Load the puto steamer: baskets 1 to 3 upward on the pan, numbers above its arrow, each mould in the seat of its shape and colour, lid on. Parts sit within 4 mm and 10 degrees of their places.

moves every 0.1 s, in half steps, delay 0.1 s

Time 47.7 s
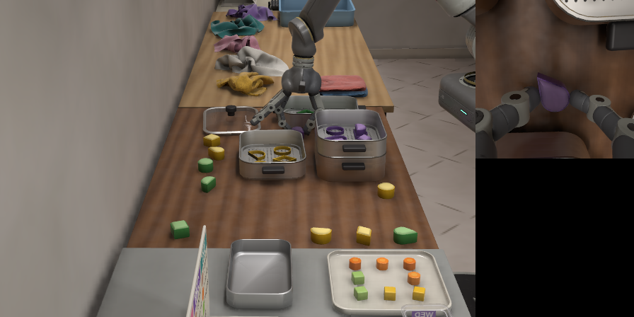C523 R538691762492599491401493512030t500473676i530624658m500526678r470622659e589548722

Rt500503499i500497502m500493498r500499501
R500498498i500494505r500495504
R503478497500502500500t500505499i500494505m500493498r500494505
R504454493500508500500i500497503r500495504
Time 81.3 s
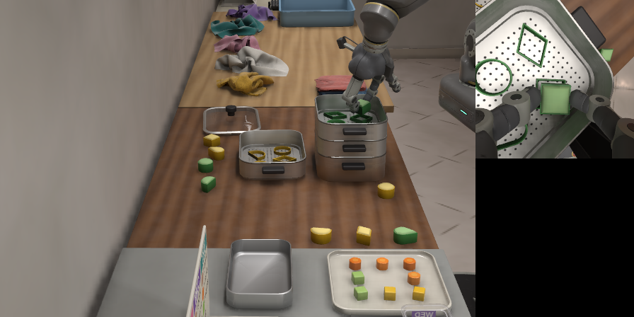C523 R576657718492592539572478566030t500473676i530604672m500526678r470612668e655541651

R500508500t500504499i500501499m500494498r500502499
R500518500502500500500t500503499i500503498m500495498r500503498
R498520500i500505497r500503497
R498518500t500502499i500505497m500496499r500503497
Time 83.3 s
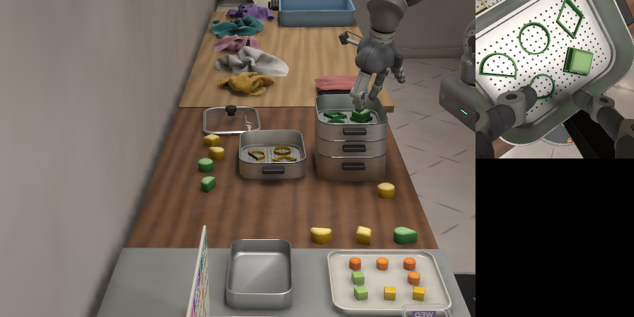C523 R577649694491595529556480580041t500467676i530622660m500531678r470623658e669538657

R506506380487470485500i500503497r500501499e495480530
R507514378485472484500r500501499
R505518378485472484500
R504524380487470485500
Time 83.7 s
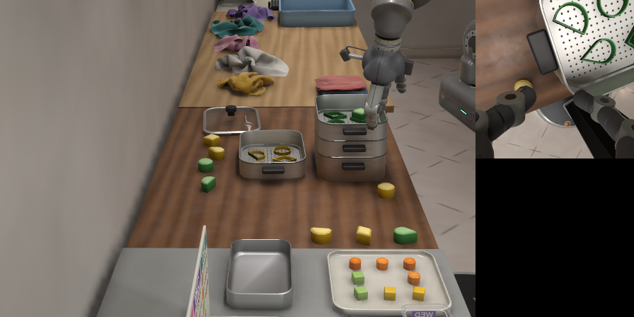C523 R578652668497598519535483592042t500467676i530624657m500532678r470624657e666536661

R504528380487470485500
R504532380490472483500
R506536382490472483500
R505542384490472483500
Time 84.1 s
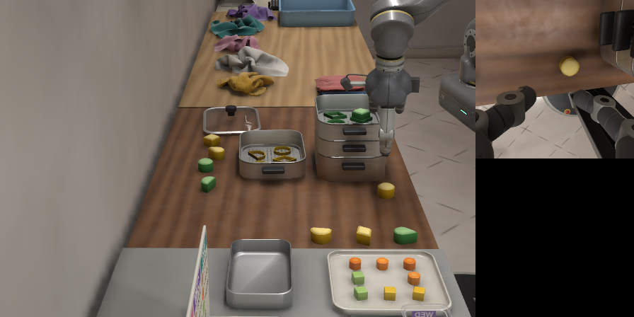C523 R580659641506599514512486598042t500467676i530625657m500532678r470625657e658540654

R505546386492474484500
R504552388494474484500
R503560392494474484500
R504566404494478484500
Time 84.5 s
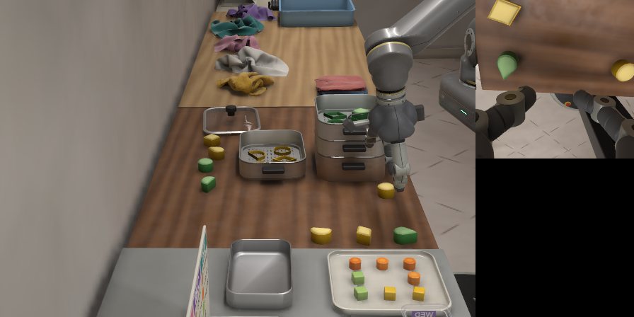C523 R581672614517598513487489599042t500467676i530625657m500532678r470625657e648551641

R504566423495484486500
R503554453496490493500
R501538480
R499520494
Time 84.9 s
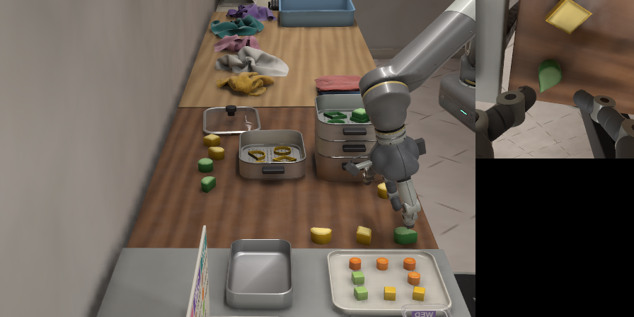C523 R582682605521597513480491598042t500467676i530625657m500532678r470625657e642561633

R500506498498500500500
R500500500
hold
hold
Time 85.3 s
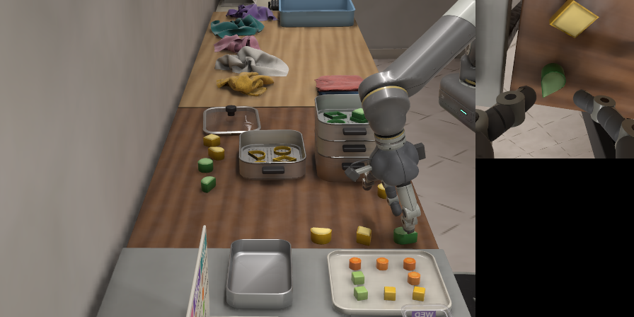C523 R582683605521597512480492598042t500467676i530625657m500532678r470625657e641562633

hold
R500512500
R500526500t500501500m500498500
R500532500t500504499i500497503m500494499r500498502
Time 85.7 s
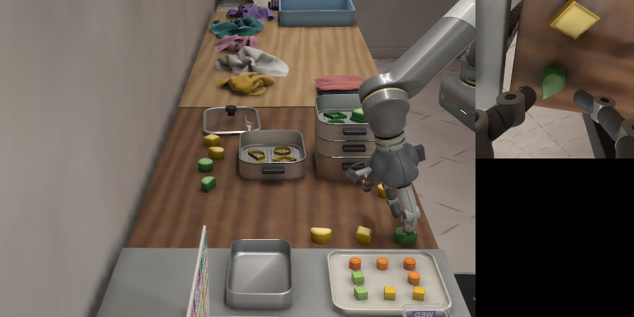C523 R582686605521597512480492598041t500467676i530625657m500531678r470625657e641563632

R500532502t500504500i500501500m500496500r500500499
R500524502t500505500m500495500
R500514500498500501500t500505500i500501499m500495500r500501499
Rt500505500m500495500
